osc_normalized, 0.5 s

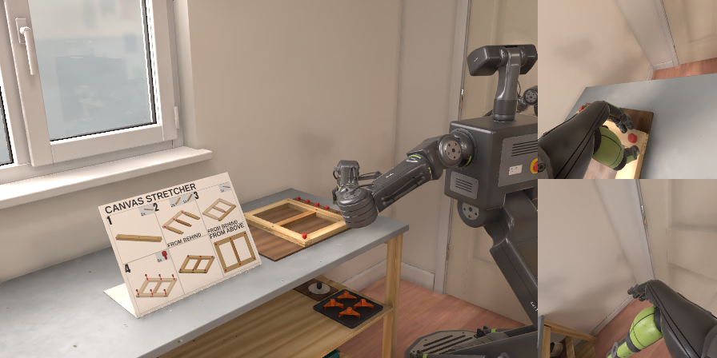R 418 -353 289, 35 71 -61, 80 -57 -21, 96, tips 15 -12 123, 21 106 124, 4 106 125, -13 107 122, -28 104 102. L 361 313 46, 0 1 -100, -88 48 1, 28, tips 15 -25 124, 24 -68 125, 6 -69 125, -10 -42 61, -22 -40 55. Base. Camera -1043 1278 712, 86 -41 -30, -43 -90 -2

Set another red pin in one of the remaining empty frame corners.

[0.002, 0.000, -0.001, 0.000, 0.000, 0.000, -1.00, 0.000, 0.000, 0.000, 0.000, 0.000, 0.000, 0.000, 0.000, 0.000, 0.000, 0.000, 0.000, 0.000, 0.000, 0.000, 0.267, 0.009, 0.184, 0.000, 0.000, 0.000, 0.45, 0.000, 0.000, 0.000, 0.000, 0.000, 0.000, 0.000, 0.000, 0.000, 0.000, -0.001, 0.014, -0.002, 0.000, 0.007, 0.000, 0.000, 0.000]
